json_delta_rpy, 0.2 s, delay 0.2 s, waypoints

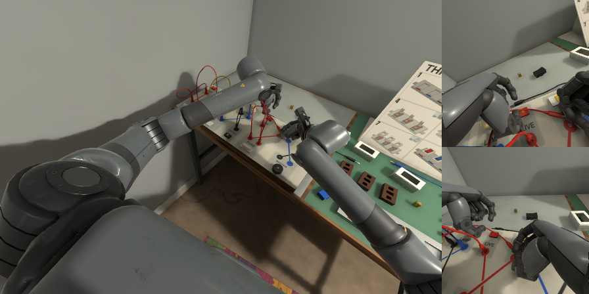R 611 37 863, 8 66 -75, 95 -28 -15, 0, tips 15 41 106, 24 51 108, 6 44 68, -13 41 61. L 682 110 889, -4 -23 -97, -99 14 1, 10, tips 17 -28 108, 26 -65 109, 6 -44 75, -13 -40 67. Base. Head 28 52. Camera 116 36 1334, 54 29 -79, 47 -88 0

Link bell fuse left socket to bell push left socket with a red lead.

{"right": {"position": {"x": 0.1, "y": -0.1, "z": -0.1}, "rotation": {"roll": -0.9, "pitch": 0.0, "yaw": 0.0}, "thumb": {"thumb_x": 1.1, "thumb_y": 0.8, "thumb_z": -0.3}, "index": {"index_x": -0.4, "index_y": 0.2, "index_z": 0.2}, "middle": {"middle_x": 0.0, "middle_y": -0.4, "middle_z": -0.1}, "ring": {"ring_x": -0.3, "ring_y": 0.0, "ring_z": 0.1}}, "left": {"position": {"x": 0.8, "y": 2.1, "z": -3.0}, "rotation": {"roll": 0.3, "pitch": -0.2, "yaw": -0.1}, "grip": 0.11, "thumb": {"thumb_x": -0.1, "thumb_y": 0.2, "thumb_z": -0.3}, "index": {"index_x": 0.5, "index_y": -0.6, "index_z": 0.5}, "middle": {"middle_x": 0.0, "middle_y": 0.0, "middle_z": 0.1}, "ring": {"ring_x": -0.3, "ring_y": 0.0, "ring_z": 0.1}}, "base": {"forward": 0.2, "left": 0.0, "turn_left": 0.0}, "head": {"pan": -0.2, "tilt": 0.0}}
